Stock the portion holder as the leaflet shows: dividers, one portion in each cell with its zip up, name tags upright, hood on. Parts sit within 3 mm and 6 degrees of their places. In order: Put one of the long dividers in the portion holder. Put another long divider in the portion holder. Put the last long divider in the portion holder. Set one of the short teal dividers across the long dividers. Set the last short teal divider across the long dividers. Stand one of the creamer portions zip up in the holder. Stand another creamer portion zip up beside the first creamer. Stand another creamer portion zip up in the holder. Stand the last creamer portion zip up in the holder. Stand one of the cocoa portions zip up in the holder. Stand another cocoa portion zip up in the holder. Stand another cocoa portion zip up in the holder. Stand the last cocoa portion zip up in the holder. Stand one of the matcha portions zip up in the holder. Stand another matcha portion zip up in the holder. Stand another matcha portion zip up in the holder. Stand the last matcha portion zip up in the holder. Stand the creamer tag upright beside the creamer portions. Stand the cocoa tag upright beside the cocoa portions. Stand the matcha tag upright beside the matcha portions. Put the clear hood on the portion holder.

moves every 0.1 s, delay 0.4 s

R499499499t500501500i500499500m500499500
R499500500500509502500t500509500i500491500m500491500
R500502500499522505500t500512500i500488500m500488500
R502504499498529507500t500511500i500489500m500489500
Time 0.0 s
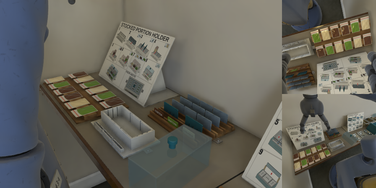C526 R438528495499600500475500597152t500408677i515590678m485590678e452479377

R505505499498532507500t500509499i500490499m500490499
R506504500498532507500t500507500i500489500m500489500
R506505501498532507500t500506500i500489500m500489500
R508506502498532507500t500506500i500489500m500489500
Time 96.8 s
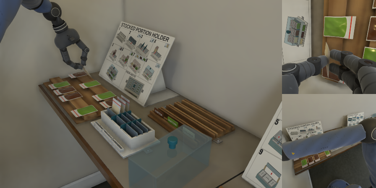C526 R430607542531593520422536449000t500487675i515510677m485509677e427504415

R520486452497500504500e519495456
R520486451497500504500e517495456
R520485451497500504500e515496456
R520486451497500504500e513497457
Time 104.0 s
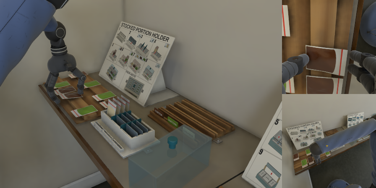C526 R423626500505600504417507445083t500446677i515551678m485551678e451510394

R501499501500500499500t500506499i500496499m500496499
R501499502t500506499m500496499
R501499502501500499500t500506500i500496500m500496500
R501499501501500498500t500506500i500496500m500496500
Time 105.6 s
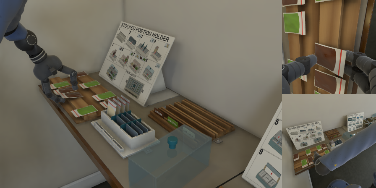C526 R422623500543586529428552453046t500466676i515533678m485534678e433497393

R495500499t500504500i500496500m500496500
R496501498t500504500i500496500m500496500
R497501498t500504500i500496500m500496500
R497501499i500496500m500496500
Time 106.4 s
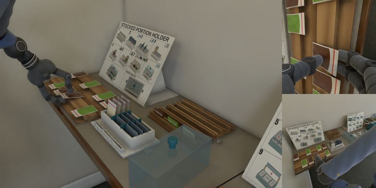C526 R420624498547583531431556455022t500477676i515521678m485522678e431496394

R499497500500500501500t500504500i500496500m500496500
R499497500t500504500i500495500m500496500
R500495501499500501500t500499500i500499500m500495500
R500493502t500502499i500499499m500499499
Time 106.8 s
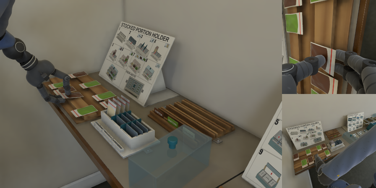C526 R419624498547583531431556455013t500482676i515517678m485517678e431496395

R502490503499500501500t500505498i500497499m500498499
R504487503499500502500t500509497i500495498m500497498
R507485505498500502500t500507497
R508483507498500503500t500505498i500495498m500495498
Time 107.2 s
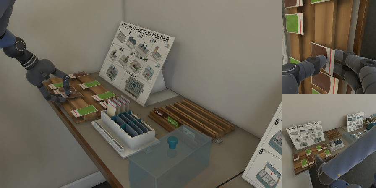C526 R419623498546584531430555454009t500483677i515514678m485514678e432496393

R505476505496500507500e507500486
R502471502494499510500e507499484
R500479501495499507500e505500490
Re503501498
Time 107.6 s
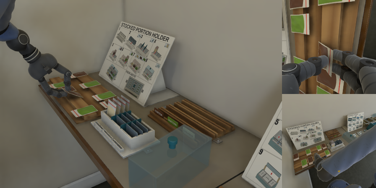C526 R421618499543586529429552453002t500488675i515512677m485513677e434496390

hold
hold
hold
hold
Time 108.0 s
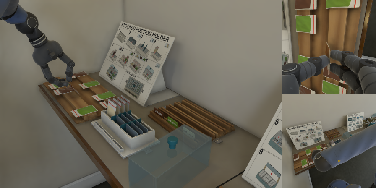C526 R423609500534591523424541449000t500488675i515511677m485511676e435495385

R516490488498501503500
R532480476495501507500
R540476471494500509500
R540476472494500509500e518505463
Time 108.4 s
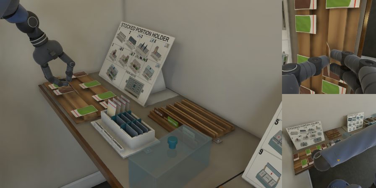C526 R423609500534591523424541449000t500488675i515511677m485511676e435495385

R539477473494500509500e513503467
R538476472494501509500e510502472
R539477472494501509500e507502478
R539479472494500509500e504501483
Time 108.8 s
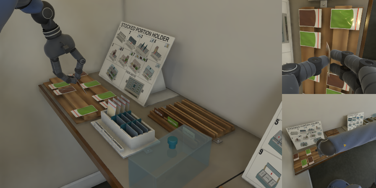C526 R439600489523596516420528447000t500488675i515511677m485511676e444497369

R540485472494500508500e494495487
R541490471494501507500e488490490
R541494470494501506500e493494494
R542497469495500506500e500499498
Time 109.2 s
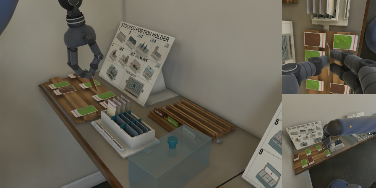C526 R455591476508599507417511446000t500488675i515511677m485511676e448498358

R543498469495500506500e501501502
R542498470495501506500e499500508
R540501471495501506500e498500514
R537506474495500505500t500503499
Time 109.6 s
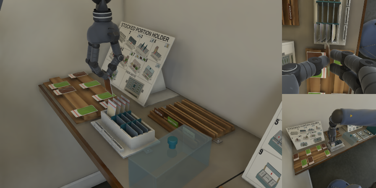C526 R474589463497600500416498446000t500488675i515511677m485511676e445495353

R523517484497500503500
R507527494
R499520499
R498506501499500499500
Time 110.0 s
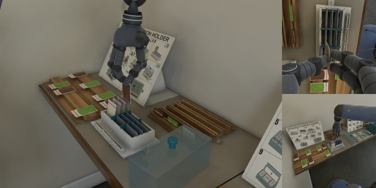C526 R492589450487599494416486447000t500488675i515511677m485511676e445496357

R498498501
hold
R499500500
R499504500500500499500
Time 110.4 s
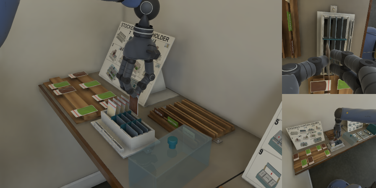C526 R494597448486599492417484447000t500488675i515511677m485511676e450499356

R499507500500500498500
R499510500
R499512501i500497499
R499515501
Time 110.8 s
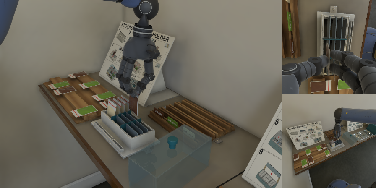C526 R494598448487599492416485447000t500488675i515511677m485511676e450499356

R499518501
R499520500
R499519500
R498511500
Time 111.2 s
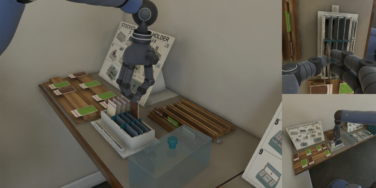C526 R494604448488599492416485447000t500488675i515510676m485511676e454502354

hold
hold
hold
Rt500503499i500498499
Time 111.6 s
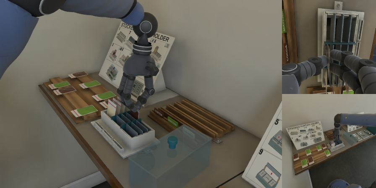C526 R494612448488599492416485447000t500488675i515510676m485511676e458506353

Rt500501500i500499500m500499500
R499499500t500499500i500501500m500501500
Rt500498500i500502500m500502500
Ri500502500m500502500
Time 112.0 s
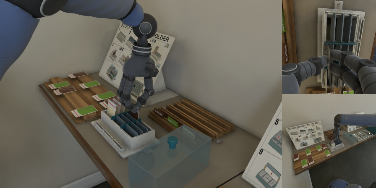C526 R494612448488599492416486447000t500488675i515510676m485511676e458506353

hold
Rt500498500i500502500m500502500
R499496501t500497501i500503501m500502501
R499491501t500497501i500503501m500503501
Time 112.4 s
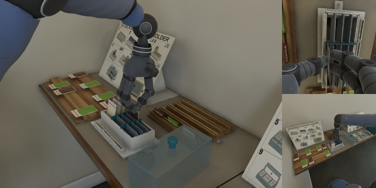C526 R494612448488599492416486447004t500486675i515512677m485513677e458506353

R498482501502499497500i500503501e491492496
R495475504504498494500t500494501i500506501m500506501e488489490
R481481515504498494500t500487501i500514501m500513501e492493494
R467493527503500495500t500479500i500521500m500521500e498498504
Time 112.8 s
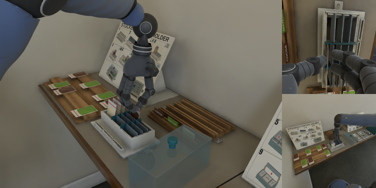C526 R494610448488599492416486447009t500484676i515515677m485515677e458506353

R460500533502500496500t500475500i500526500m500526500e500500511
R459499533502500497500t500475500i500525500m500525500e499500513
R458499533503500497500e499500515
R459500533503500497500e499500517
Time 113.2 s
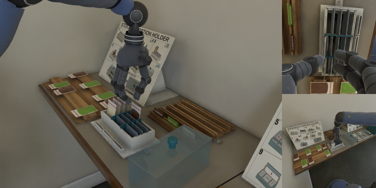C526 R487604455496600497417495445033t500471677i515527678m485526678e453502351

R460502532502500498500e499501520
R461505531502500498500e499502523
R463507530e500504525
R464509529e500505527
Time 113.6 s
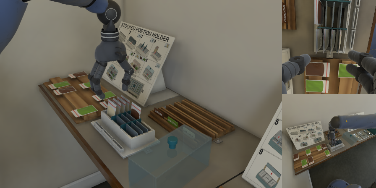C526 R470604469501600500416501445080t500448677i515550678m485550678e451500358

R464510529501500500500e499505528
R463509530e497505529
R463509530e496505531
R463509530501500499500
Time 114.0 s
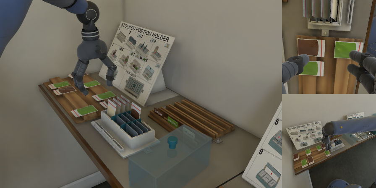C526 R454608482504600501416504445082t500447677i515551678m485551678e450501370

R464509530
R464509529
R464509529501500500500
R463510530e488506533
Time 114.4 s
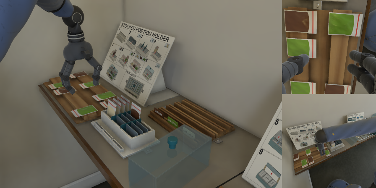C526 R438612495505600502416505445082t500447677i515551678m485551678e446502383

R463510530501499499500
R466508528
R479504517
R492501505
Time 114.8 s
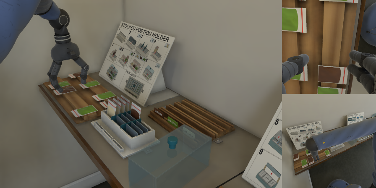C526 R422617508505600503416506446082t500447677i515551678m485551678e441504398

hold
R500499499501500500500
hold
hold
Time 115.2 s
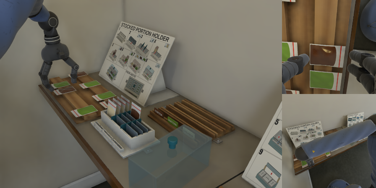C526 R413619516506600503417507445082t500447677i515551678m485551678e436506407

R499507501
R498514502
R498516502
R499511500
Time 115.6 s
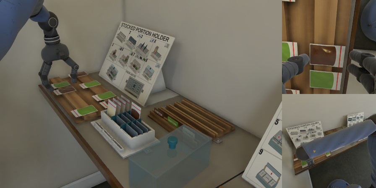C526 R413619516506600504417507445082t500447677i515551678m485551678e437506406

R499507499
R499503500
R500501501t500503500i500497500m500497500
R501500501t500506499i500496499m500496499
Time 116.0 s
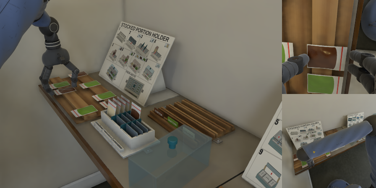C526 R413625516506600504417507445082t500447677i515551678m485551678e439509409

R501500502
R501499502t500506500i500496500m500496500
R501499501t500506500i500496500m500496500
R501499501501500499500i500496500m500496500
